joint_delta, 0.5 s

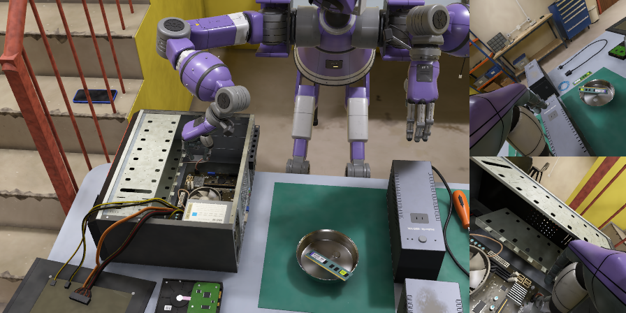R joints 150 61 -115 113 72 -109 135, 493 -361 91, 0 -2 -100, 4 -100 2, 12, tips 15 28 124, 16 66 125, 7 43 74, -10 40 66. L joints 150 47 -74 103 81 -97 53, 551 177 309, 0 0 -100, -100 0 0, 96, tips 15 12 123, 21 -106 124, 4 -106 125, -13 -107 122. Torso joints 239. Camera 1593 -17 1194, -70 -15 -70, -15 99 -7

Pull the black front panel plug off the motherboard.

R489502496504490502511501t500499500i500500500m500499500r500500500
